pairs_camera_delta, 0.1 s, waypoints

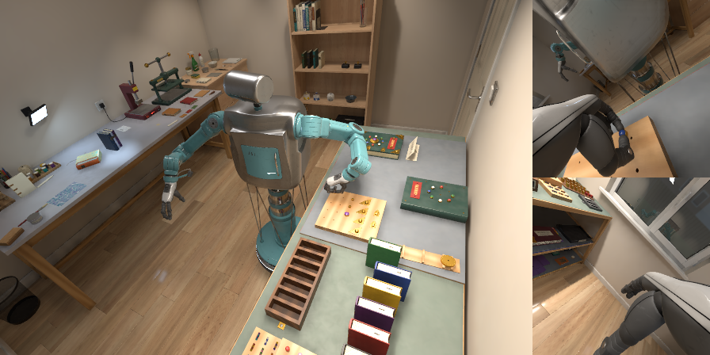R -433 150 1325, 15 76 63, -37 64 -68, 96, tips 15 -12 123, 21 106 124, 4 106 125. L 333 79 1348, 13 76 64, 97 4 -24, 2, tips 18 -33 106, 19 -57 108, 7 -44 67. Base. Camera 1014, -15 -76 -63

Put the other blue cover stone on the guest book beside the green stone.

R: position x=+0 y=+0 z=+0 | L: position x=+62 y=-33 z=-36 rotation rx=-4.2 ry=-20.4 rz=-17.1 grip=-2 thumb thumb_x=+1 thumb_y=-2 thumb_z=-1 index index_x=+0 index_y=+3 index_z=-1 middle middle_x=+0 middle_y=+0 middle_z=+1 | base forward=+0 left=+0 turn_left=+0.0
